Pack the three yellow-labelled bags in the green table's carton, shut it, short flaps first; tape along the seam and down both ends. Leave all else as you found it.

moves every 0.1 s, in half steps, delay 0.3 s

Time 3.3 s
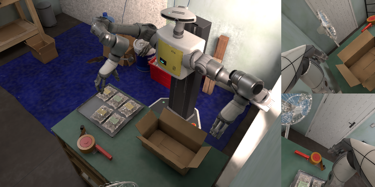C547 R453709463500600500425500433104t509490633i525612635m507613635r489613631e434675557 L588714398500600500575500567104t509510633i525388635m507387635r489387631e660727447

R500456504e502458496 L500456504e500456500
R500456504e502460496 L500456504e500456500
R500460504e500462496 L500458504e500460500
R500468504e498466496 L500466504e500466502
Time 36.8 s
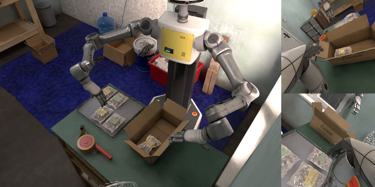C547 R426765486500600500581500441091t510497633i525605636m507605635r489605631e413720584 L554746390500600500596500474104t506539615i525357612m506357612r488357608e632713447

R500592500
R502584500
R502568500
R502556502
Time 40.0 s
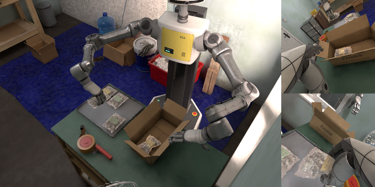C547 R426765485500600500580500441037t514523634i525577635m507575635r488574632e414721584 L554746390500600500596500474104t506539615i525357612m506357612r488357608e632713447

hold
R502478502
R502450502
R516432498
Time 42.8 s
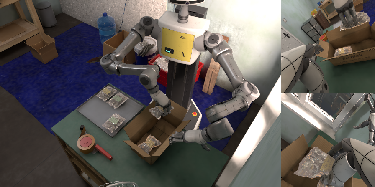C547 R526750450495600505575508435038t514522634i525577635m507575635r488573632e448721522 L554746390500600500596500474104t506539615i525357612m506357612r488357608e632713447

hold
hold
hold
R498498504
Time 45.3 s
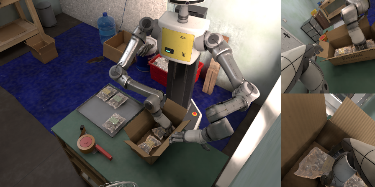C547 R530800449495600504575507434042t514520634i525580636m507577635r488575632e456749530 L554746390500600500596500474104t506539615i525357612m506357612r488357608e632713447

hold
hold
Rt500499500i500501500m500502500r500502500
Rt500497499i500503500m500503500r500503500
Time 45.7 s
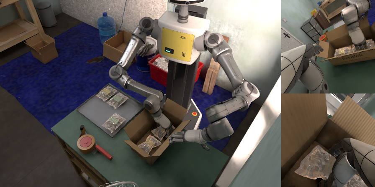C547 R530801449495600504575507434068t512508634i525593635m507593635r488591632e456749530 L554746390500600500596500474104t506539615i525357612m506357612r488357608e632713447

hold
Rt500498500
R500488502
R500462502e492474488
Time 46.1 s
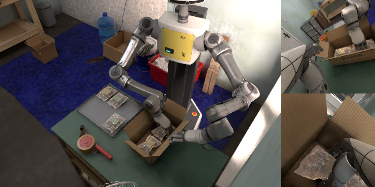C547 R530801449495600504575507434071t511507634i525595635m507595635r488595632e457749530 L554746390500600500596500474104t506539615i525357612m506357612r488357608e632713447

R498434502e486460482
R498410504e485452478
R500396504e487448476
R500390502
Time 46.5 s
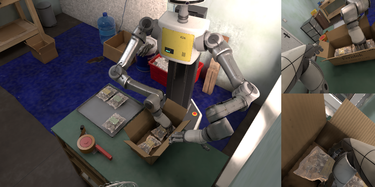C547 R530797449495600504575507434075t511505634i525596635m507596635r488597632e456747529 L554746390500600500596500474104t506539615i525357612m506357612r488357608e632713447

R500388502
R498388504
R488396512t500498500i500502500m500503500r500503500
R465418533t499495500i500506500m500506500r500506500
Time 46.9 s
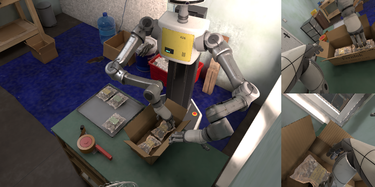C547 R530776449495600504575507434075t511505634i525596635m507596635r488597632e452736525 L554746390500600500596500474104t506539615i525357612m506357612r488357608e632714447

R439446554t499492500i500508500m500508500r500508500
R422476566500498498500
R416496570
R416502572
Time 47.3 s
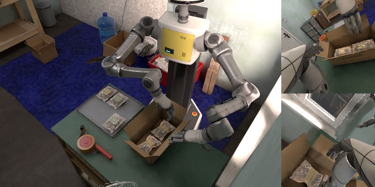C547 R525754453495600504575506434082t511502634i525600635m507600635r488601632e443723527 L555746390499600500596500474104t506539615i525357612m506357612r488357608e632713447

R416504572502500498500
R416506572
R414508572
R414508572500498500500
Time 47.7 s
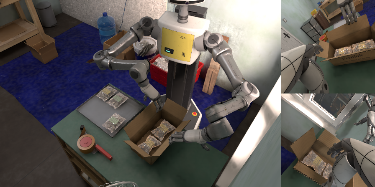C547 R509752466496600503575505434092t510497634i525605635m507605635r488605632e432724540 L554746390500600500596500474104t506539615i525357612m506357612r488357608e632713447

R416510572
R416514572500500498500
R416514572
R416514570
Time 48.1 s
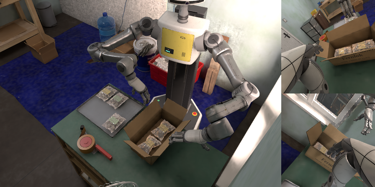C547 R491754482496600502576504435092t510497634i525605635m507605635r488605632e419723562 L554746390500600500596500474104t506539615i525357612m506357612r488357608e632714447

R416516570
R416516572502500498500
R416514572500498498500
R416514570
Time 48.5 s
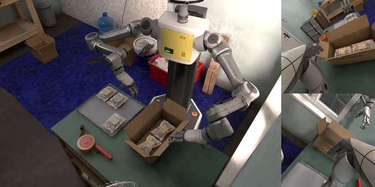C547 R473756497497600501576503435092t510497634i525605635m507605635r488605632e413718587 L554746390500600500596500474104t506539615i525357612m506357612r488357608e632714447

R418514570
R418514570
R418514568500500498500
R422512566
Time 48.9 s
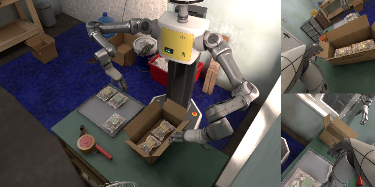C547 R455760512499600500576501435092t510497634i525605635m507605635r488605632e412708611 L554746391500600500596500474104t506539615i525357612m506357612r488357608e631714447

R428512562
R443510549
R461506535
R480502518
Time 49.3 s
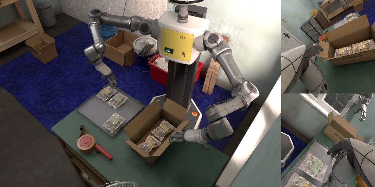C547 R437763527500600499576500435092t510497634i525605635m507605635r488605632e416696627 L554746391500600500596500474104t506539615i525357612m506357612r488357608e631714447

hold
R502498502500500500500
hold
hold
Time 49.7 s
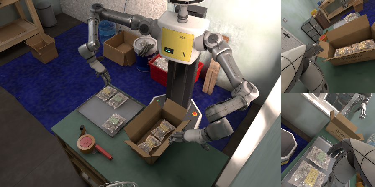C547 R428765535500600500576500435092t510497634i525605635m507605635r488605632e418689632 L554746391500600500596500474104t506539615i525357612m506357612r488357608e631714447

hold
hold
R504498502
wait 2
R504528500
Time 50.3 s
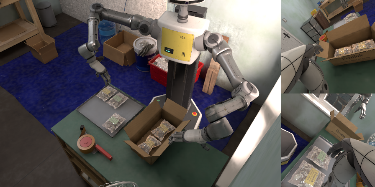C547 R428765535500600500576500435092t510497634i525605635m507605635r488605632e418689632 L554746391500600500596500474104t506539615i525357612m506357612r488357608e631714447

R504560498
R504582498e490564484
R506590498e494564486
R506582498
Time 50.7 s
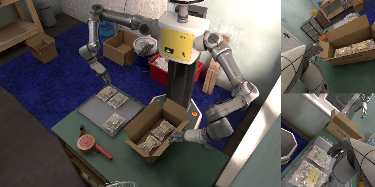C547 R429769535500600500576500435092t510497634i525605635m507605635r488605632e418691631 L554746391500600500596500474104t506539615i525357612m506357612r488357608e631713447

R506570500
R504558500
R502548500
R502544502
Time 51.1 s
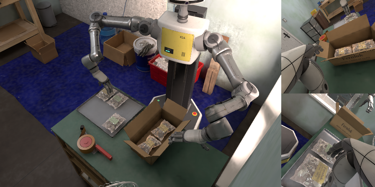C547 R429788534501600500576500435092t510497634i525605635m507605635r488605632e416705629 L554746390500600500596500474104t506539615i525357612m506357612r488357608e631713447

R502540502t500501500i500497500m500498500
R502526502t501505500i500494500m500494500r500496500
R502510500t501508500i500491500m500491500r500493500
Rt502511500i500489500m500490500r500490500
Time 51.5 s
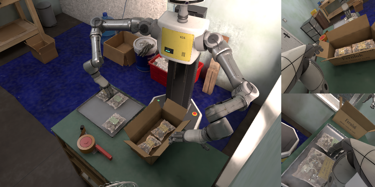C547 R429800534500600500576500435092t510496634i525604635m507604635r488605632e417715627 L554746390500600500596500474104t506539615i525357612m506357612r488357608e631713447

Rt502512500i500493500m500489500r500489500
Rt502511500i500494500m500495500r500491500
Rt501505500i500494500m500495500r500496500
Rt501505500r500497500
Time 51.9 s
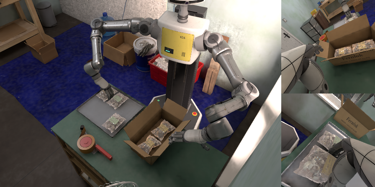C547 R429802534500600500576500435073t511505634i525594635m507593635r488596632e417716627 L554746390500600500596500474104t506539615i525357612m506357612r488357608e631713447

R502498502t500505500i500497500m500499500r500496500
Rt501514500i499493500m500497500r500494499
Rt501522498i499489499m500494499r500494499
R502490502t502524497i499487499m500492499r500495500
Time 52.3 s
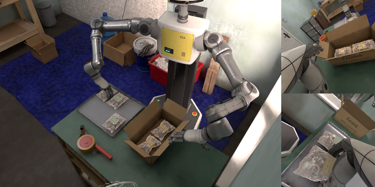C547 R429802533500600500576500435066t512508634i525591635m507590635r488592632e417716627 L554746390500600500596500474104t506539615i525357612m506357612r488357608e631713447

R502464502t501521497i500487499m500492499r500493500
R502434502t501518497i500488499m499491499r500492500
R502410502t500512498r500491500
R502396500t500507499i500494500m500494500r500491500
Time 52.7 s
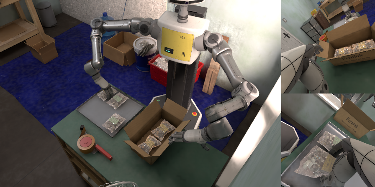C547 R429800534500600500576500435045t514523633i524583635m507585635r488587631e417716627 L554746390500600500596500474104t506539615i525357612m506357612r488357608e631713447

R502392502t499503500i500496500r500492500
R502400502t499501500i500497500r500493499e502436502
R502418502t499501500r500494499e502450496
R502440500t500501500i500498500
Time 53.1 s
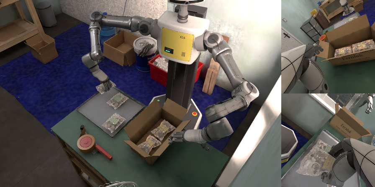C547 R429780534499600499576500435034t515528633i524577635m506578635r488579632e417703630 L554746391500600500596500474104t506539615i525357612m506357612r488357608e631713447

R502468502t500501500i500499500m500499500
R500490502
R500498502t500501500
hold
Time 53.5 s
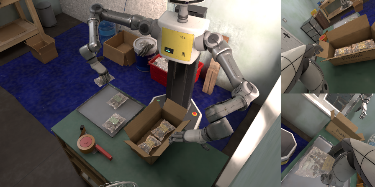C547 R430765534500600499576500435037t514524634i524577635m507577635r488575632e418691631 L554746390500600500596500474104t506539615i525357612m506357612r488357608e631713447

Ri501500500
hold
R502488502t500502500
R502462502i500499500
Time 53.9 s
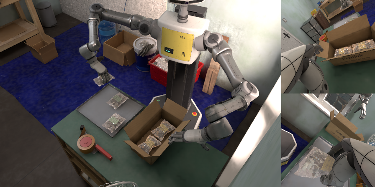C547 R429765534500600500576500435038t514522634i524577635m507577635r488574632e418690631 L554746390500600500596500474104t506539615i525357612m506357612r488357608e631713447

R508438496
R520426482
R537436461
R555466441502500502500
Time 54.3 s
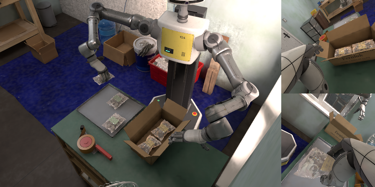C547 R430758533500600500576500435039t514521634i525577635m507576635r488574632e419686631 L554746391500600500596500474104t506539615i525357612m506357612r488357608e631713447

R564490428
R568498424
R570498424
R570498426500500502500
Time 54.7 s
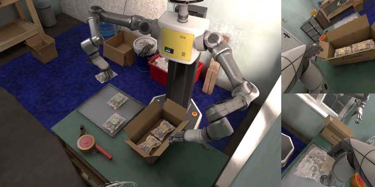C547 R438749523499600501576501435039t514521634i525577635m507576635r488574632e416691626 L554746391500600500596500474104t506539615i525357612m506357612r488357608e631713447

R570498426e493550396
R570498424e499540396
R568498424498502500500
R568498426
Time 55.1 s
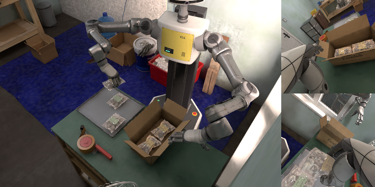C547 R453750506498600502576503435039t514521634i525577635m507576635r488574632e411706606 L554746390500600500596500474104t506539615i525357612m506357612r488357608e631713447

R568498426498500502500
R568500426500500502500
R568500424
R568500424
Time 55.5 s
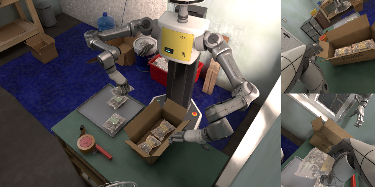C547 R467749489498600503576503435039t514521634i525577635m507576635r488574631e412714584 L554746390500600500596500474104t506539615i525357612m506357612r488357608e631713447

R566500426
R566500426498502502500
R566498426
R566498426
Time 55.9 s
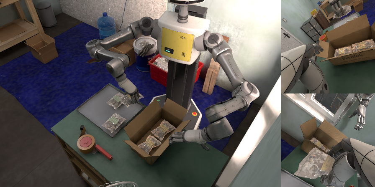C547 R482750472497600504576505435039t514521634i525577635m507576635r488574631e419718561 L554746390500600500596500474104t506539615i525357612m506357612r488357608e632713447

R566500426500500500500
R566502426
R564500426498500502500
R560500430
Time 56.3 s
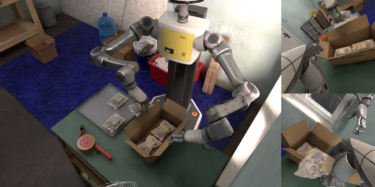C547 R497750455496600504575506434039t514521634i525577635m507576635r488574631e429719541 L554746390500600500596500474104t506539615i525357612m506357612r488357608e632713447

R555500439
R541500453
R527498467498500500500
hold
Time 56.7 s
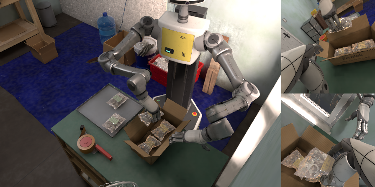C547 R511750439495600505575508434039t514521634i525577636m507576635r488574631e444717524 L554746390500600500596500474104t506539615i525357612m506357612r488357608e632713447

R500498500
hold
hold
hold
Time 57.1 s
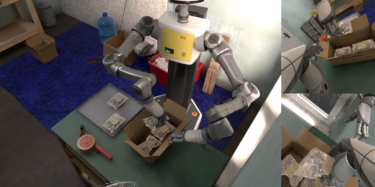C547 R516750432494600505575508434039t514521634i525577636m507576635r488574631e452716517 L554746390500600500596500474104t506539615i525357612m506357612r488357608e632713447

hold
R498498504
hold
hold
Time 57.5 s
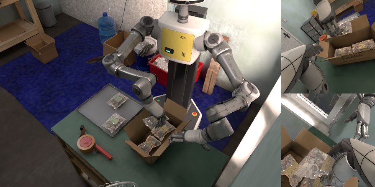C547 R516750432494600505575507434039t514521634i525577636m507576635r488574631e452716517 L554746390500600500596500474104t506539615i525357612m506357612r488357608e632713447

hold
R498528502
R498560502
R498586504
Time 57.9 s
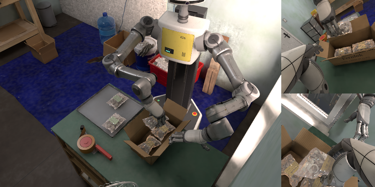C547 R516750432495600505575507434039t514521634i525577636m507576635r488574631e452716517 L554746390500600500596500474104t506539615i525357612m506357612r488357608e632713447

R498596504
R500596504
R500588504e512544510
R500572504e512534506
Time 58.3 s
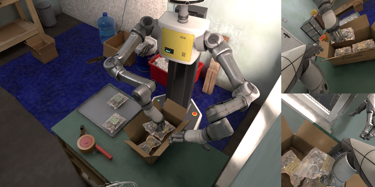C547 R515765432494600505575507434039t514521634i525577636m507576635r488574631e452723519 L554746390500600500596500474104t506539615i525357612m506357612r488357608e632713447

R498558502e512530506
R500550502e514526504
R500544504r500498500
R500526504t500499500i500504500m500504501r500503500
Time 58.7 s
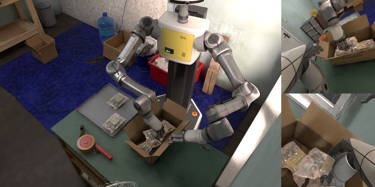C547 R516783432495600505575507434039t514521634i525577636m507576635r488574631e454733521 L554746390500600500596500474104t506539615i525357612m506357612r488357608e632713447

R498510504t499492500i500511500m500512501r500513500
Rt498488500i500515500m500516501r500517500
Rt498488500i500512500m500513500r500515500
Rr500509500
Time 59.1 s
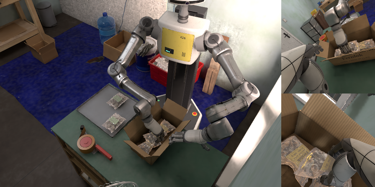C547 R516791432494600505575507434046t513519634i525582636m507581636r488578632e456738522 L554746390500600500596500474104t506539615i525357612m506357612r488357608e632713447

Rt500497500
hold
hold
Rt500498500i500503500m500503500r500503500
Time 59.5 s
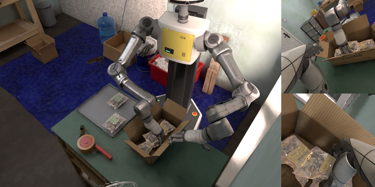C547 R515792432494600505575507434070t512508634i525593636m507594636r488594632e456738523 L554746390500600500596500474104t506539615i525357612m506357612r488357608e632713447

R500498502
R500492502
R500468502
R500440504
R498416504
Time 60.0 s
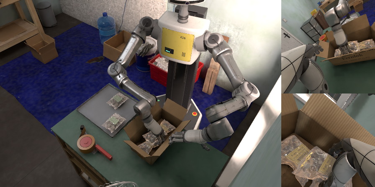C547 R516792432494600505575507434074t511506634i525596636m507596636r488596632e456738523 L554746390500600500596500474104t506539615i525357612m506357612r488357608e632713447

R500402502
R500398502
R500398506i500499500m500498500r500499500
R508402520500498498500t500503500i500496500m500495500r500496500
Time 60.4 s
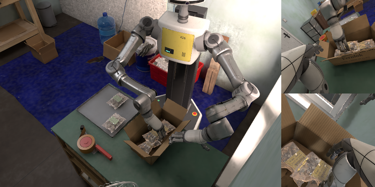C547 R515778432494600504575507434074t511506634i525596636m507597636r488597632e454733521 L554746390500600500596500474104t506539615i525357612m506357612r488357608e632713447

R519416536500496498500
R534446561500492498500i500496500m500495500r500496500e482482508
R546474581498488496500t500502500i500496500m500495500r500496500e478500517
R548492591498488496500t500502500i500496500m500495500r500495500
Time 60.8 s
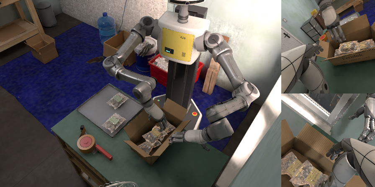C547 R517756435495600504576506435070t511507634i525594636m507593636r488594632e451722519 L554746390500600500596500474104t506539615i525357612m506357612r488357608e632713447

R548498591500488496500t500502500i500495500m500495500r500495500
R548500587500488496500t500502500i500495500m500494500r500495500
R546500581500488496500t501503500i500495500m500494500r500495500
R536500565500490496500i500495500m500494500r500495500
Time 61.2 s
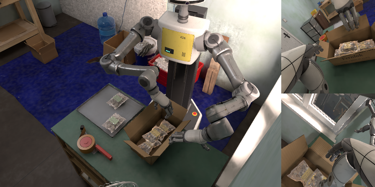C547 R527751452497600501581503441062t512510634i525589636m507587636r488589632e446721523 L554746390500600500596500474104t506539615i525357612m506357612r488357608e632713447

R525500549500494496500t501504500i500495500m500494500r500494500
R513500528t501504500i500494500m500494500r500494500
Rt501504500i500494500m500494500r500494500
Rt501505500i500494500m500494500r500494500
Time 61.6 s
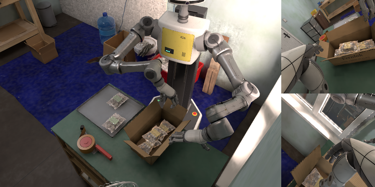C547 R536751467499600499585500447053t512512634i525583636m507580636r488583632e444725526 L554746390500600500596500474104t506539615i525357612m506357612r488357608e632713447

Rt501505500i500494500m500494500r500494500
Rt501506500i500494500m500494500r500494500
Rt501506500i500494500m500494500r500494500
Rt501506500i500494500m500494500r500494500
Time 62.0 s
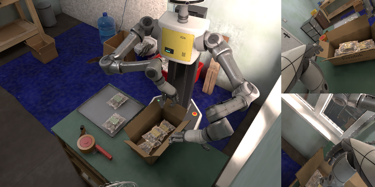C547 R537751469500600500585500448040t513518634i525575636m507573636r489575632e444726526 L554746390500600500596500474104t506539615i525357612m506357612r488357608e632713447

Rt501506500i500494500m500494500r500494500
Rt501506500i500494500m500494500r500494499
Rt501506500i500494500m500494500r500494499
Rt501506500i500494500m500494500r500494500
